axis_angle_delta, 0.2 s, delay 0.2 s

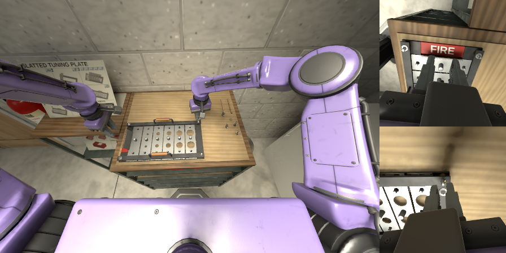R 523 -50 80, 1 0 -100, 21 -98 0, 14. L 409 354 131, -1 0 -100, 100 -4 0, 28. Base. Head 0 58. Camera 119 0 630, 53 0 -85, 0 -100 0

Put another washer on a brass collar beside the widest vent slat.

right position: 0.3 0.1 -2.1; rotation: -0.72 0.69 0.04 0.7; gripper: 1.0
left position: 0.0 0.0 0.0
base: 0.0 0.0 0.0
